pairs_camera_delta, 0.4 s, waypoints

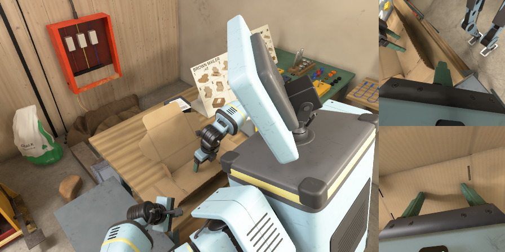R 65 177 1186, -12 67 74, 74 -44 52, 90. L -38 326 957, 52 25 82, -11 97 -23, 0. Base. Camera 1760, -1 -77 -64

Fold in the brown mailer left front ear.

R: position x=+4 y=+9 z=+7 rotation rx=-0.7 ry=+0.0 rz=-0.8 grip=+1 | L: position x=-3 y=-32 z=+50 rotation rx=+4.0 ry=+3.0 rz=+5.9 | base forward=+0 left=+0 turn_left=+0.0
